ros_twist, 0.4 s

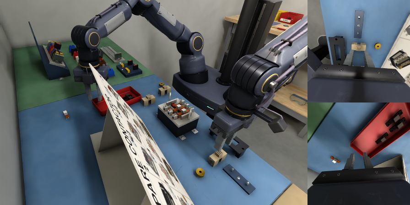R 614 -210 63, 7 8 -99, -71 70 1, 27. L 448 244 83, 0 0 -100, 99 -16 0, 31. Camera 834 342 479, -55 -56 -61, -74 67 5

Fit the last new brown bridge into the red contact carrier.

right_twist: {linear: {x: 0.195, y: -0.084, z: 0.001}, angular: {x: 0.11, y: -0.23, z: -1.63}}
right_gripper: {position: 0.027}
left_twist: {linear: {x: 0.000, y: 0.000, z: 0.000}, angular: {x: 0.00, y: 0.00, z: 0.00}}
left_gripper: {position: 0.031}
